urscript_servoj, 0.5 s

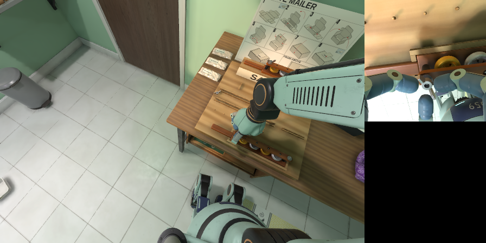R joints -16 -1 135 -6 36 160, 282 81 84, 0 -1 -100, -76 -65 1, 19, tips 0 -17 132, 17 10 133, -13 8 132. Torso joints 169. Base. Camera 37 228 615, 39 12 -91, 29 -96 0
servoj([-0.2724, -0.0128, 2.3563, -0.0988, 0.6210, 2.7868])
rq_move(221)
set_thumb([0.000, -0.017, 0.132])
set_index([0.017, 0.010, 0.133])
set_middle([-0.013, 0.008, 0.132])
set_torso([0.169])
set_base([0.000, 0.000, 0.0000])

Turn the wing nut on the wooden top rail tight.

servoj([-0.2697, -0.0487, 2.3451, -0.0888, 0.6649, 2.0116])
rq_move(211)
set_thumb([0.000, -0.021, 0.132])
set_index([0.018, 0.010, 0.133])
set_middle([-0.018, 0.011, 0.133])
set_base([0.000, 0.000, 0.0006])
